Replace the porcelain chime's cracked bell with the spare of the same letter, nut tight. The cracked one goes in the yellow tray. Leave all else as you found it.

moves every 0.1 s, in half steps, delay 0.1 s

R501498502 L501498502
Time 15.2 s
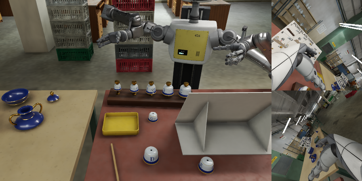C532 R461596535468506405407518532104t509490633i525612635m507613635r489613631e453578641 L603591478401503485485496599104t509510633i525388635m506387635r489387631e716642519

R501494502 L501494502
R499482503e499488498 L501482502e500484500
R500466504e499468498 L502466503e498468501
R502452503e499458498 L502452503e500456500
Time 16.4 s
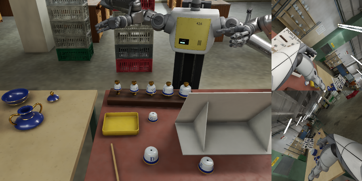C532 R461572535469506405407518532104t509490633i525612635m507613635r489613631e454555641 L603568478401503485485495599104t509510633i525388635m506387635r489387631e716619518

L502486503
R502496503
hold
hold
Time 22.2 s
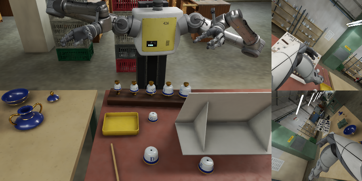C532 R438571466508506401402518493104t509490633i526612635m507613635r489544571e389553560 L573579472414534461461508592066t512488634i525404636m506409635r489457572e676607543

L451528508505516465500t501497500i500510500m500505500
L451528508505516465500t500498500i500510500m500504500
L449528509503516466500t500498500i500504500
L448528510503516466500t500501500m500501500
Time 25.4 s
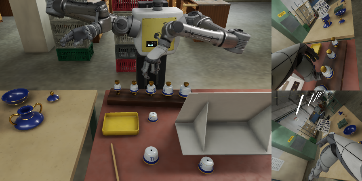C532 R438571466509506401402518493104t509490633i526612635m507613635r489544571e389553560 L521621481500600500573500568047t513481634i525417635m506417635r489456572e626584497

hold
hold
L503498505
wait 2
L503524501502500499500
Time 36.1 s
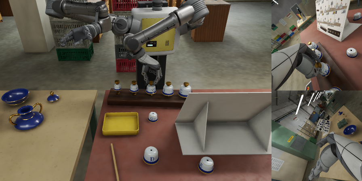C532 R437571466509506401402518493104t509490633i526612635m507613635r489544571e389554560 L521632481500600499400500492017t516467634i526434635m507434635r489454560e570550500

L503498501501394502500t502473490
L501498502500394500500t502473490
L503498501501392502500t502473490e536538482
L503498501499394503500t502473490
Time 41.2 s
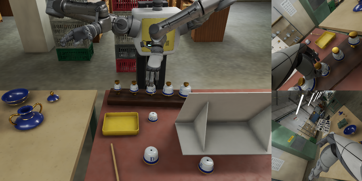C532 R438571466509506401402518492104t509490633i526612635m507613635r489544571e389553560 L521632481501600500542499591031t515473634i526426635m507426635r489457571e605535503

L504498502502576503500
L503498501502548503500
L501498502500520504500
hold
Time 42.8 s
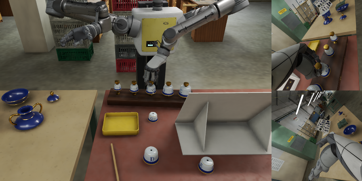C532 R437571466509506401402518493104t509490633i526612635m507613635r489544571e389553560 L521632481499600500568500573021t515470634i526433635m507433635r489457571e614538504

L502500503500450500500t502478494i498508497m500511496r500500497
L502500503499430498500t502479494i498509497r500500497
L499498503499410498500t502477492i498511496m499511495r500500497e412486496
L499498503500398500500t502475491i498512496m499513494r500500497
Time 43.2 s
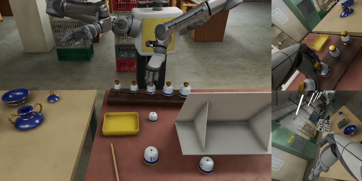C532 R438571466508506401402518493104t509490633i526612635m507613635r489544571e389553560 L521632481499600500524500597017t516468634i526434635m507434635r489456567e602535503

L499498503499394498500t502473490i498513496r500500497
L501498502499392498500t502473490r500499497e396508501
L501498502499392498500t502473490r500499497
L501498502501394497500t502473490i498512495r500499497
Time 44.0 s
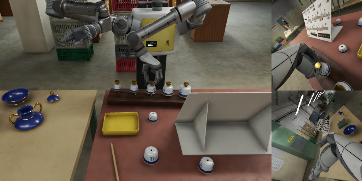C532 R437571466509506401402518493104t509490633i526612635m507613635r489544571e389554560 L521632482500600499402500522017t516467634i526434635m507435635r489454560e571545501

L500500500500394500500t502473490
L503498501501394502500t502474490e500548484
L503498501501394502500t502474491m499514494
L503498501500394500500t502474490i497512496
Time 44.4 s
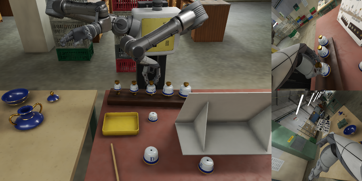C532 R437571466509506401402518493104t509490633i526612635m507613635r489544571e389554560 L521632482500600500416500446017t516467634i526434635m507434635r489453560e571555498

L503498501500394500500t502474491
L503498501501394502500t502474491
L504498500499394503500t502474490
L503498501499394503500t501474490e584510490
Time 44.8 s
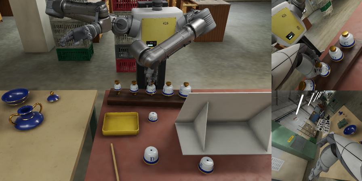C532 R437571466509506401402518492104t509490633i526612635m507613635r489544571e389553560 L521632481501600499479500402017t516467634i525433635m506434635r489453560e584561494

L504498502501394502500t501474490
L504498502502392503500t501474490i498513495
L504498502500392504500t501474490m500513494
L504498502499394503500t501474490e595474516
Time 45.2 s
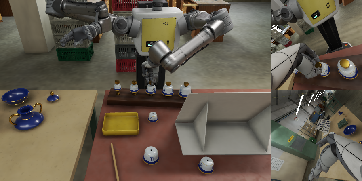C532 R438571466509506401402518492104t509490633i526612635m507613635r489544571e389553560 L521632481501600500555499417017t516467634i526434635m507435635r489453560e605560495

L504498502501394502500t501474490i498512496
L504498502500404504500t501474490
L504498502500424504500t501474490
L504498502499452503500t501474490
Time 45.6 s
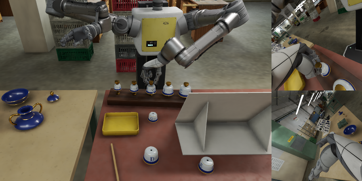C532 R438571466509506401402518492104t509490633i526612635m507613635r489544571e389553560 L521632481500600500596500471017t516467634i526434635m507434635r489453560e618550500

L502498503501478502500t501474490
Lt501474491
Lt501474490
L502498503498500501500t501474490
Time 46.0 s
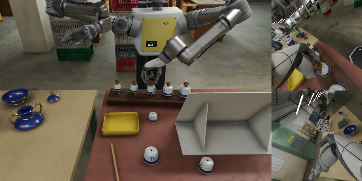C532 R438571466509506401402518493104t509490633i526612635m507613635r489544571e389553560 L521632481500600501598500480017t516467634i526434635m507435635r489453560e619548501

Lt501474490
Lt501474490
Lt500486496i499506498m499507497
L502498503500502500500t500501500i500501500m500501500
L502498503500504500500i500499500m500499500
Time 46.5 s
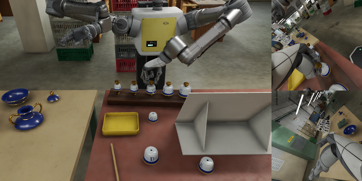C532 R438571466509506401402518493104t509490633i526612635m507613635r489544571e389553560 L521632481500600500598500479018t515468634i526433635m507434635r489453560e619548501

L502498503500506500500
L504498502500520500500t500500499i500499500m500499500
L502498503500544500500i500499500m500499500
L501500502500568500500t499504500i500495500m500495500
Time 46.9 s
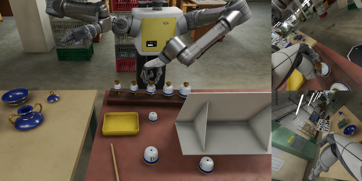C532 R438571466509506401402518493104t509490633i526612635m507613635r489544571e389553560 L521632481500600500593500462022t515469633i526432635m507432636r489453560e618552499

L501500502500590500500i499494500m500493499r500502505
L501498502499602498500i499496500
L499498503499606498500m500498500r500501506
L499498503499608498500r500501506
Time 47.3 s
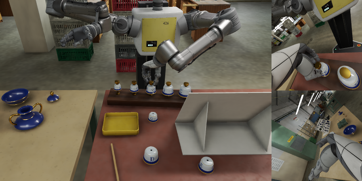C532 R438571466508506401402518493104t509490633i526612635m507613635r489544571e389553560 L521632481499600500544500410031t515473634i525426635m507425635r489455565e603561494

L499498503499608498500r500501505e387510497
L502498503498608497500r500501504
L502498503498608497500t500499500
L499498503498606497500
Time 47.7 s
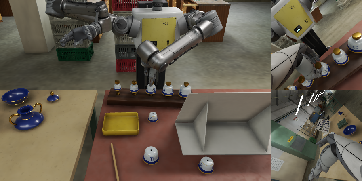C532 R437571466508506401402518493104t509490633i526612635m507613635r489544571e389554560 L521632481499600500466500406031t515473634i525426635m507426635r489456571e582562494

L499498503498606497500e423472519
L502498503498608497500
L502498503496608498500
L502498503497608499500
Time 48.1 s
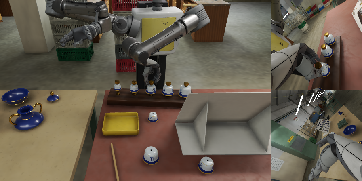C532 R437571466509506401402518493104t509490633i526612635m507613635r489544571e389554560 L521632481499600500409500459030t515473634i525426635m507426635r489456571e571554498

L503496501497608499500
L503496501497608499500
L501496502497606499500e514450515
L501498502497606499500
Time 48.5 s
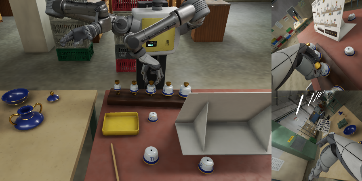C532 R437571466509506401402518492104t509490633i526612635m507613635r489544571e389554560 L521632481500600500407499538030t515473634i525426635m507426635r489456571e573544501

L502498503497608499500
L502496503500608500500
L502496503500606500500
L503498501499606503500e585480503
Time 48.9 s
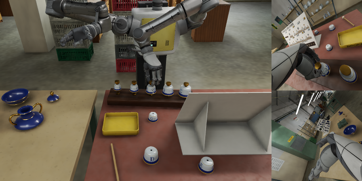C532 R437571466509506401402518492104t509490633i526612635m507613635r489544571e389554560 L521632481501600500463500593030t515473634i525426635m507426635r489456571e585536502

L501498502499606503500
L502496503501608502500
L504496502501608502500
L504498502500596504500e593520504
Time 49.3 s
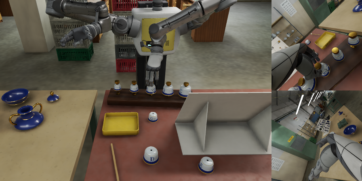C532 R438571466509506401402518492104t509490633i526612635m507613635r489544571e389553560 L521632481502600500542499591030t515473634i525426635m507426635r489456571e606536503

L504498502500574504500
L501498502500548504500
L501498502
L501498502501504502500
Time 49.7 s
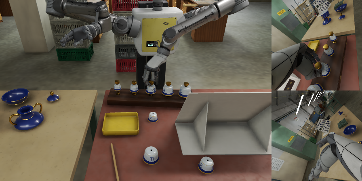C532 R438571466509506401402518492104t509490633i526612635m507613635r489544571e389553560 L521632481500600500573500568030t515473634i525426635m507426635r489456571e615539504

hold
hold
Lt500498500i500502500m500503500
L503498501501498502500t501497500i500504500m500505500
Lt500497500m500505500
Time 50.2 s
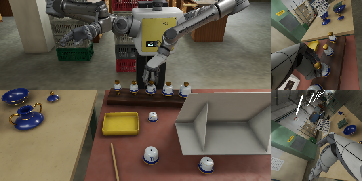C532 R438571466509506401402518493104t509490633i526612635m507613635r489544571e389553560 L521632481500600500573500568028t515471634i525427635m507427635r489456571e616539504

Lt500497500i500504500m500505500
L502500503500498500500t500502500i500504500m500505500
L502500503500494500500i500504500m500505500
L502498503500488500500t500501500i500499500m500501500
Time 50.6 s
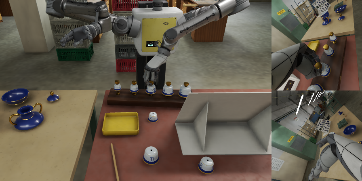C532 R438571466509506401402518493104t509490633i526612635m507613635r489544571e389553560 L521632481500600501572500570022t515471634i526432635m507433636r489456571e616539504

L502498503500478500500t501489498i499504499m500505498r500500499
L502498503500460500500t502478494i499509497m499509495r500500497
L502498503500440500500t503473490i498513495m499513493
L500498504499420498500t502474491r500500497
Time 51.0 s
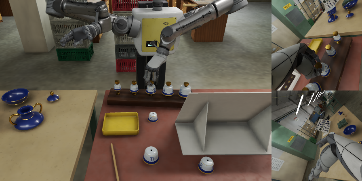C532 R438571466509506401402518493104t509490633i526612635m507613635r489544571e389553560 L521632481499600501554500584017t516468633i526433635m507435635r489456569e610537503

L499498503499402498500t502475491i498513495m500513494r500500497e400486496
L499498503499394498500t502475491r500500497
L499498503499394498500t502474491i498513496m499512495r500500497
L499498503499394498500t502474491r500499497
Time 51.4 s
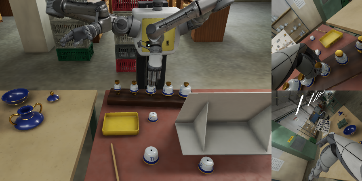C532 R437571466508506401402518493104t509490633i526612635m507613635r489544571e389554560 L522632481499600501484499599017t516467633i526434635m507435635r489456566e590536503

L498498501499394498500t502474491r500499497
L498498501499394498500t502474491r500499497e423528499
L501498502501394497500t502474491
L500498500501394497500t502474491r500499498
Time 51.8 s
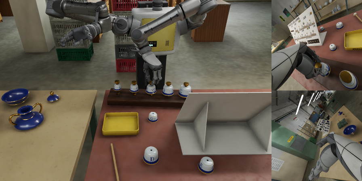C532 R437571466508506401402518493104t509490633i526612635m507613635r489544571e389554560 L521632482499600499419500558017t516467634i526434635m506435635r489455562e574542502

L500498500500394500500t502474490
L502498499500394500500t502474490r500499499
L503498501500396500500t502474490e484534493
L503498501500394500500t502474490
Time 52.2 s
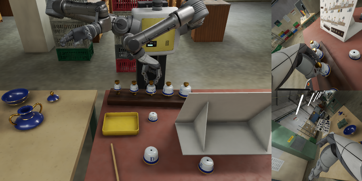C532 R437571466509506401402518493104t509490633i526612635m507613635r489544571e389554560 L521632482500600500401500483016t516467634i526434635m506435635r489454560e569551500

L502498499498394501500t502474490e517536485
L503498501499394503500t501475491
L503498501501394502500t501475491
L504498500501394502500t501475491
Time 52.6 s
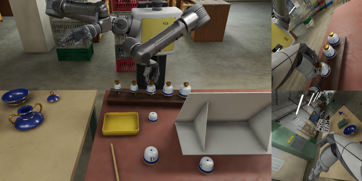C532 R437571466509506401402518493104t509490633i526612635m507613635r489544571e389554560 L521632482501600499443500418016t516467633i526434635m506435635r489454560e577557496

L504498500501394502500t501475491
L503498501499394503500t501475491i497514495
L504498500499394503500t501475491
L504498500499392503500t501475491
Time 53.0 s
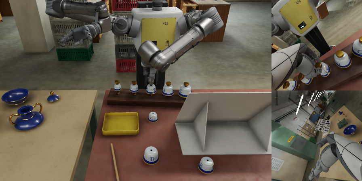C532 R438571466509506401402518492104t509490633i526612635m507613635r489544571e389553560 L521632481502600499517499402016t516467633i526434635m506435635r489454560e595559494

L504498502500392504500t501475491
L504498502500394504500t501475491
L504498502502398503500t501474491
L504498502499414503500t501474491m500512495
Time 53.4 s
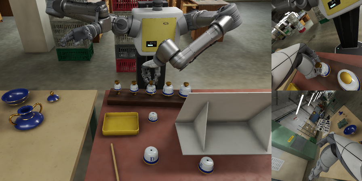C532 R438571466509506401402518492104t509490633i526612635m507613635r489544571e389553560 L521632481501600500582499443016t516467634i526434635m506435635r489454560e614553498

L504498502499436503500t501474491
L504498502499464503500t501474490
Lt501474490
Lt500474491
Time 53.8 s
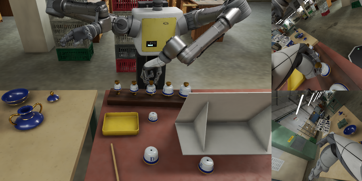C532 R437571466509506401402518493104t509490633i526612635m507613635r489544571e389553560 L521632481500600501598500479017t516467634i526434635m506435635r489454560e618547501

Lt500475491
Lt500481493i498511496m500509496
Lt500493498i499504499m500503499
L502498503500502500500t500501500i500499500m500499500
L502498503500506500500
L502498503500512500500i500499500
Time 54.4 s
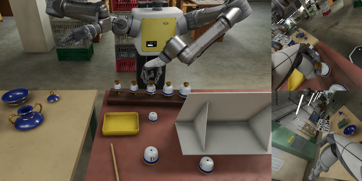C532 R438571466509506401402518493104t509490633i526612635m507613635r489544571e389553560 L521632481500600501598500478020t515469634i526432635m506434636r489454560e618547501

L502498503500532500500t500501500m500499500
L501500502500556500500t500502500i500497500m500497500
L501500502500580500500t499505500i500495500m500493499r500501503
L501498502500598500500m500493499r500501506
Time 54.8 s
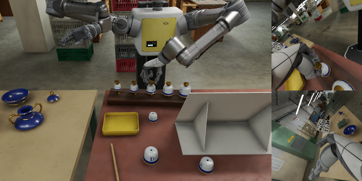C532 R438571466509506401402518493104t509490633i526612635m507613635r489544571e389553560 L521632481500600500586500449024t515471634i526430635m506431636r489454560e613555497

L501498502500606500500t500502500m500496500r500501507e404532478
L499498503499608498500t500499500r500501506
L499498503499606498500r500502505
L499498503499606498500
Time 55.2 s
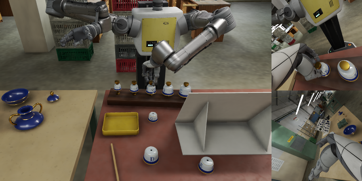C532 R437571466508506401402518493104t509490633i526612635m507613635r489544571e389553560 L521632481499600500524500403031t515473634i526427635m506425635r489456568e594560494

L501498502498606497500
L502498503498608497500r500500501
L502498503498608497500
L502498503498608497500e432468522
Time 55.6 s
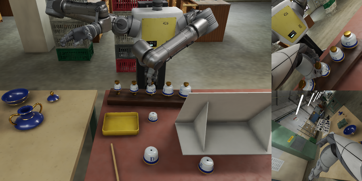C532 R437571466509506401402518493104t509490633i526612635m507613635r489544571e389554560 L521632481499600501447500415030t515473634i526426635m506425635r489457571e576559496

L501498502496608498500
L501498502497606499500
L502498503499608498500
L502496503497608499500
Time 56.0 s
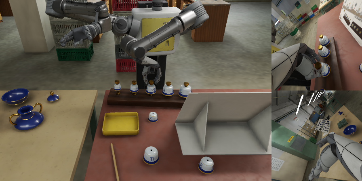C532 R437571466509506401402518493104t509490633i526612635m507613635r489544571e389554560 L521632481499600501402500479030t515473634i526426635m506425635r489457571e570549500

L501496502497606499500e506448518
L501496502497606499500
L501496502498608501500
L501496502498606501500
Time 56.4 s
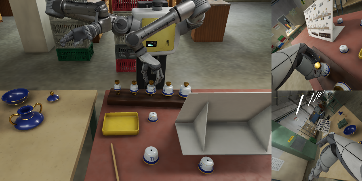C532 R437571466509506401402518492104t509490633i526612635m507613635r489544571e389554560 L521632481500600500417500556030t515473634i526426635m506425635r489457571e576539503

L504498502498606501500
L502498503500606500500
L502496503500608500500e591486500
L502496503499608503500
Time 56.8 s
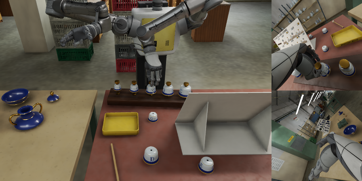C532 R438571466509506401402518492104t509490633i526612635m507613635r489544571e389553560 L521632481501600500483500598030t515473634i526426635m506425635r489457571e592534503

L502498503500606504500
L504498502501602502500e599520502
L504498502501586502500
L501496502500562504500
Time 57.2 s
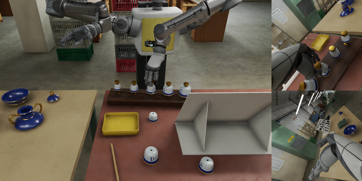C532 R438571466509506401402518492104t509490633i526612635m507613635r489544571e389553560 L521632481502600500556499583030t515473634i526426635m506425635r489457571e611537504

L501496502500534504500
hold
hold
hold
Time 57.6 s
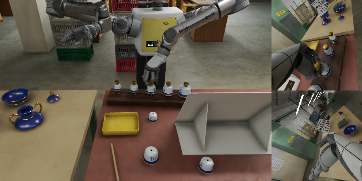C532 R437571466509506401402518493104t509490633i526612635m507613635r489544571e389553560 L521632481500600500573500569030t515473634i526426635m506425635r489457571e616539504

L501500502t500499500i500502500m500502500
Lt501496500i500505500m500505500e496498500
Li500505500
L502498503500498500500t501497500i500506500m500505500
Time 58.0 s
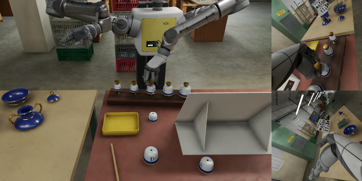C532 R438571466509506401402518493104t509490633i526612635m507613635r489544571e389553560 L521632481500600500573500569024t515470634i526431636m506429635r489457571e615538504

L502498503500496500500t500502500i500505500m500505500
L501498502500494500500m500505500
L501498502500488500500i499500499m500505500
L502498503500478500500t500495499i499504499m500502499
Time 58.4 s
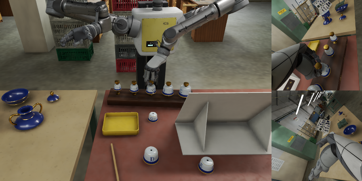C532 R437571466509506401402518493104t509490633i526612635m507613635r489544571e389553560 L521632481500600500569500572022t515472634i526434636m506434636r489457571e614537504

L503498505500460500500t501485497i498508498m500505497r500499497
L503500505500442500500t502476493i498513496m500510495r500500497
L502500503500420500500t502473491i497515495m500513494r500500497
L499498503499402498500t502475491i497516494r500500497e400486496
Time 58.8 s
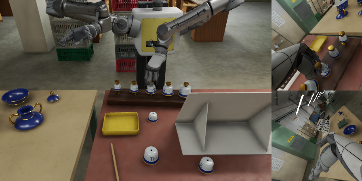C532 R438571466509506401402518493104t509490633i526612635m507613635r489544571e389553560 L521632481499600501533500594017t516468634i526434636m507435635r489456568e605535503

L499498503499396498500t502474491i497517494m499514494r500500497
L500500504499396498500t502473490m499513494r500500497
L500498504499394498500t502473490r500499497
L499498503501394497500t502473490r500499497e409522500
